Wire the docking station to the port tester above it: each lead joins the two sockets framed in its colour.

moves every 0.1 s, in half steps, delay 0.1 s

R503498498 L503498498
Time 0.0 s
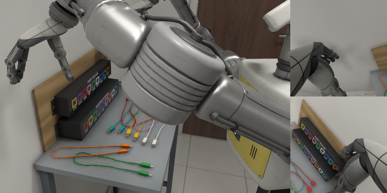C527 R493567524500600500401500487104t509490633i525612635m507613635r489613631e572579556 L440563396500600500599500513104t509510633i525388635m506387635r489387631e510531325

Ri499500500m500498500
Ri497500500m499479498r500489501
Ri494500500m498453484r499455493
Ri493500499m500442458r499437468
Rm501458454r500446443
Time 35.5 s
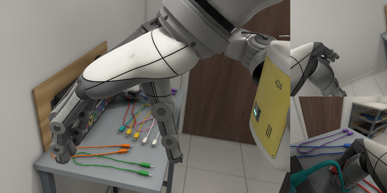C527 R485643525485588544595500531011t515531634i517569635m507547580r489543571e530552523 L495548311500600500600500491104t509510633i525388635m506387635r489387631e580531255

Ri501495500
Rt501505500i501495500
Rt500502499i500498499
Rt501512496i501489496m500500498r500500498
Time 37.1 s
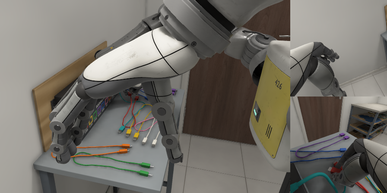C527 R487636522486588545595500531003t516536634i517563635m507548569r489545561e531548524 L495548311500600500600500491104t509510633i525388635m506387635r489387631e580531255

R502498499t501512497
R505492497500498500500t501512497
R511486491500494500500t501512497
R521472481500486500500t501512496e506470499
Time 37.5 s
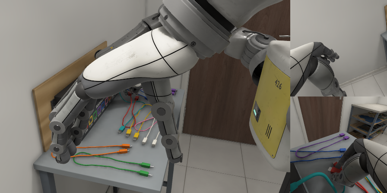C527 R487635521485588544595500532004t516536634i517563635m507549568r489547560e531548524 L495548311500600500600500491104t509510633i525388635m506387635r489387631e580531255

R530460471502480499500t501512496e512460500
R538446462502474499500t501514495i502487495
R542440457502470499500t501516495i503484494
R536438454501468497500t501519494i503482493
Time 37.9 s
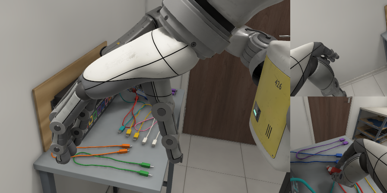C527 R493626515478588542589500546004t516536634i517563635m507549568r489547560e534540525 L495548311500600500600500491104t509510633i525388635m506387635r489387631e580531255

R524440454501468497500t502522492i504479491
R502446451501468497500t502524491i504477490e496458477
R480454449502468499500t502527489i505474488e485450458
R460462447502468499500t502527489e475458448
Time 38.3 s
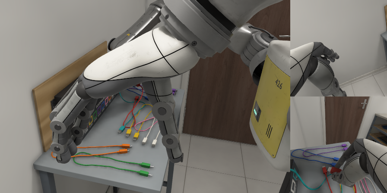C527 R496615505470588537575498566003t516537634i519563635m507549568r489547560e537530523 L495548311500600500600500491104t509510633i525388635m506387635r489387631e580531255

R449468447502468499500t501519493i501481492e474472450
R440474444502468499500t500511497i502489496r500500499
R439480445502466499500t500513496i502487495
R438484444500466500500t500511497i502488496
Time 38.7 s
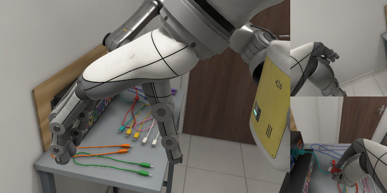C527 R484609493463588530558496581004t516536634i517564635m507549568r489547560e532524513 L495548311500600500600500491104t509510633i525388635m506387635r489387631e580531255

R438490444500466500500t501515495i503486495
R438498444501466502500t501518494i503483494r500500501
R438502444501466502500t501521492i503481492
R441508449501468502500t502523491i503478490
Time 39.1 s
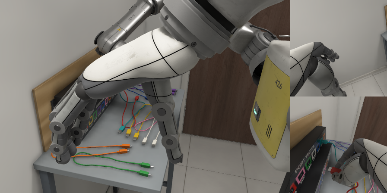C527 R470607480457588521537495593003t516536634i518563635m507549568r489547560e526523504 L495548311500600500600500491104t509510633i525388635m506387635r489387631e580531255

R444512454501470502500t502526490i504475489
R449514467501478502500t502527489i505474488
R459512480498484501500t502526489
R469508495498490501500t502526489
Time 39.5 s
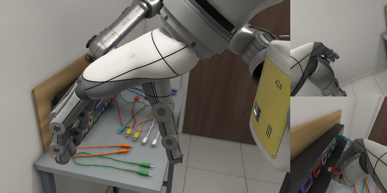C527 R458610471454588514520494598003t516537634i518563635m507549568r489547560e521525497 L495548311500600500600500491104t509510633i525388635m506387635r489387631e580531255

R477504504t502526489
R485502506t502523491i504477490
R491500505t500515496i502485495r500500499
Rt500511497i502489496
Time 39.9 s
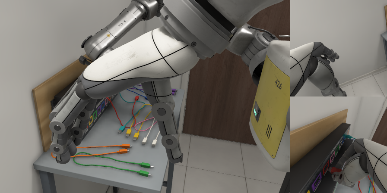C527 R454611471454588512516495599003t516537634i517563635m507549568r489547560e520527495 L495548311500600500600500491104t509510633i525388635m506387635r489387631e580531255

Rt500511497
Rt500512496
Rt500512496
Rt500512496
Rt500512496r500500501
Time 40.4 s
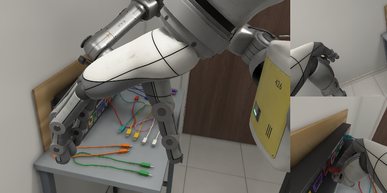C527 R453611471453588512516495599004t516536634i517563635m507549568r489547559e520527495 L495548311500600500600500491104t509510633i525388635m506387635r489387631e580531255

Rt500512496
R502498503498504501500t500512496
R499498505t500512496
R494498506t500512496
R491498505498500501500t500512496
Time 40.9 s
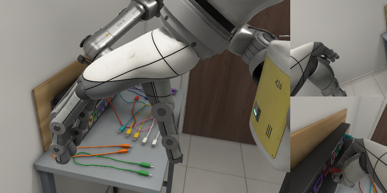C527 R453611471453588513518496598004t516536634i517563635m507549568r489547560e520527495 L495548311500600500600500491104t509510633i525388635m506387635r489387631e580531255

R494498506492500502500t500512496
R496498505494500501500t500512497
R497498502506500499500t500513496i502487496
R497500499514500496500t501517495i503485495
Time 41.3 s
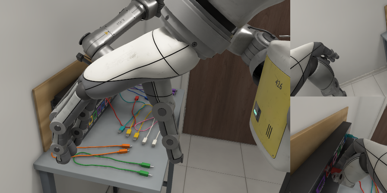C527 R451611472453588510518498598004t516536634i517563635m507549568r489547560e520528497 L495548311500600500600500491104t509510633i525388635m506387635r489387631e580531255

R497500499t501520493i503482493
Rt501522492i503479491
Rt502524491i504476490
Rt502526489i505474488
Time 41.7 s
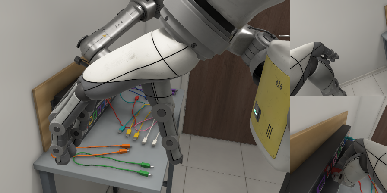C527 R451611472455588515518492598003t516537634i517563635m507549568r489547560e518528493 L495548311500600500600500491104t509510633i525388635m506387635r489387631e580531255

Rt504536483i508465481
Rt504539481i508463479
R498500504497500502500t504539480i508462478
R497500506487500505500t504539480
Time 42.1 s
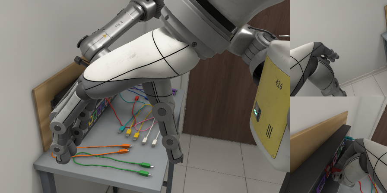C527 R451611472454588515518492598002t516537634i517563635m507549568r489547560e518528493 L495548311500600500600500491104t509510633i525388635m506387635r489387631e580531255

R497500506490500503500t504539480
R495500503506500499500t504538481e491500480
R491502501512500497500t504539480
R492502502503500501500t504539480
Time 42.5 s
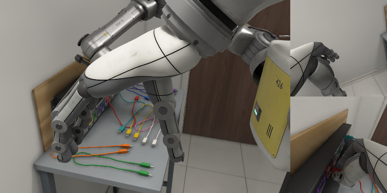C527 R451611472454588514518494598002t517538634i517563635m507549568r489547560e519528494 L495548311500600500600500491104t509510633i525388635m506387635r489387631e580531255

R490502506495500503500t504538480i508461477
R488502507t503538481
R487504505t503538481
R487506505t503538481
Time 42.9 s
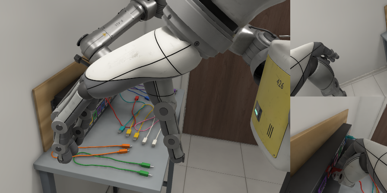C527 R450611472454588513519495598002t517538633i517563635m507549568r489547560e519528494 L495548311500600500600500491104t509510633i525388635m506387635r489387631e579531255

R486506508t503538480
R489502509t504538480
R489498509t505539480i508462478
R486500508t505539480
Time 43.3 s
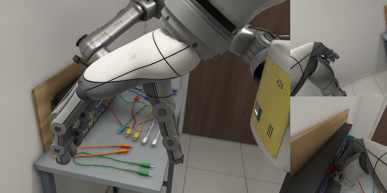C527 R449611472454588513518495598002t516538633i517563635m507549568r489547560e518528494 L495548311500600500600500491104t509510633i525388635m506387635r489387631e579531255

R485500506t505539480
Rt505539480
Rt505539480
Rt505539480
Rt505539480
R494500506t505539480
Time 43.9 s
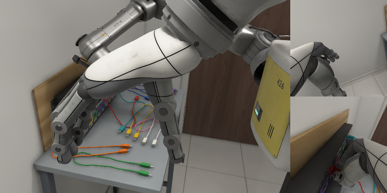C527 R449611472454588513519495598002t516538634i517563635m507549568r489547560e518529494 L495548311500600500600500491104t509510633i525388635m506387635r489387631e579531255

R505500501t505539480
R512500500500500500500t505539480
Rt505539480
Rt505539480
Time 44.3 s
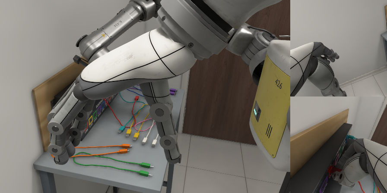C527 R450611472454588513519495598002t517538633i517563635m507549568r489547560e519528494 L494548311500600500600500491104t509510633i525388635m506387635r489387631e579531255

Rt505539480
Rt505539480
R504500500t502521492i504479491
R501500502t500501500i500499500
R503496501t500499500i499500500
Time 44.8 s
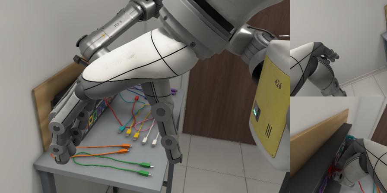C527 R450611472454588513519495598002t516538634i518563635m507549568r489547560e519528494 L495548311500600500600500491104t509510633i525388635m506387635r489387631e580531255

R509492499i499500500
R515486498t500500499i499500499
R521476497500498500500t500500499i500500499
R529470495500494500500t501511497i501488496m499498511r500497510
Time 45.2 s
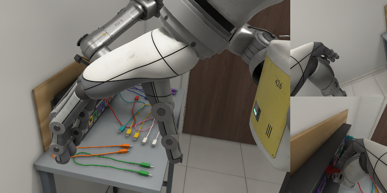C527 R451610472454588513519495598006t516535634i518566636m507549568r489547560e519527495 L495548311500600500600500491104t509510633i525388635m506387635r489387631e580531255

R535472493499488503500t502520494i503480493m499498508r500497507
R542482492499480503500t503527489i505473488m500500503r500499502
R549494493499472503500t499492503i499508503m500500505r500499504
R554504490498468501500t499495503i499505503m500500505
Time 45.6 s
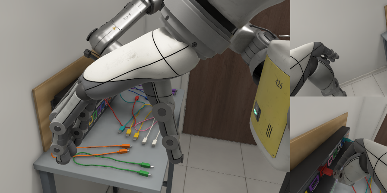C527 R457605470452587509510495599000t518545631i518555632m507547575r489544567e523522498 L495548311500600500600500491104t509510633i525388635m506387635r489387631e580531255

R559510489498466501500t499497503
R558512488499464503500t501513496i502488496m500501500r500501500
R558514488499462503500t500501500i500500501m500500501r500501500e527490531
R556518489497462502500e527492531
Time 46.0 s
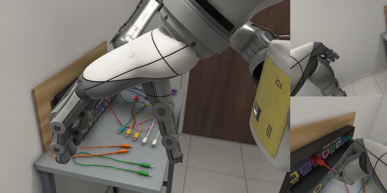C527 R468607467449586496486496599000t517543634i518558634m507547580r489543571e529518506 L495548311500600500600500491104t509510633i525388635m506387635r489387631e580531255

R554520490497464502500i499503501m500500501r500500501
R553520492497464502500
R549522493498464501500
R542524492498464501500
